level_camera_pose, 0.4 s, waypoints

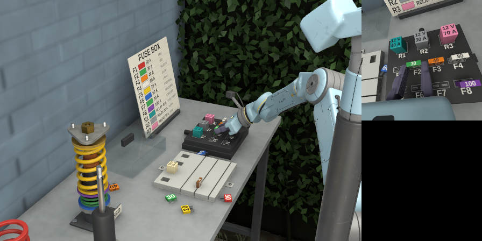R 151 754 1475, -76 56 33, 41 1 91, 27. Base. Camera 819, 0 44 90, 100 -1 0
R538688619424556533541501591027 B500500500

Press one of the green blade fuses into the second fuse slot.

R538691619425557533541500591000
